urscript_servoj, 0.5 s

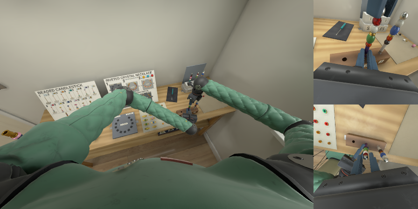R joints 32 56 -51 120 58 -93 15, 597 -299 173, 0 0 -100, 62 -79 0, 21. L joints 60 -3 -121 92 -13 -90 -65, 590 -297 71, 92 -20 -33, -21 -98 0, 10. Torso joints 899. Base. Camera 135 -10 846, 56 -2 -83, -4 -100 0
servoj([0.5502, 0.9741, -0.8954, 2.1024, 1.0053, -1.6208, 0.2596]) # right
rq_move(206) # right
servoj([1.0437, -0.0574, -2.1060, 1.6115, -0.2350, -1.5792, -1.1339]) # left
rq_move(233) # left
set_torso([0.899])
set_base([0.000, 0.000, 0.0000])

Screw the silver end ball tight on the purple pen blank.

servoj([0.6623, 1.0165, -1.0377, 2.1023, 1.0476, -1.5526, -0.7580]) # right
servoj([1.0439, -0.0575, -2.1063, 1.6114, -0.2359, -1.5801, -1.1339]) # left
rq_move(254) # left
set_base([0.000, 0.000, -0.0003])
